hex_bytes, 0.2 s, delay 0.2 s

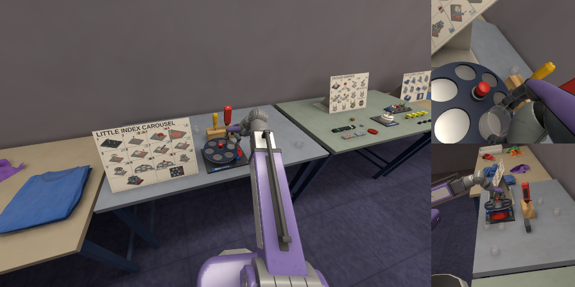R 89 534 605, -2 100 -2, -72 0 69, 42, tips 15 17 122, 23 75 123, 7 73 123, -8 30 70, -18 31 62. Base. Camera 644, 0 67 74, 100 0 0

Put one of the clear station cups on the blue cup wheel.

800800800800800800B648047D28027FB8118057FF812806800800800800800800800800800
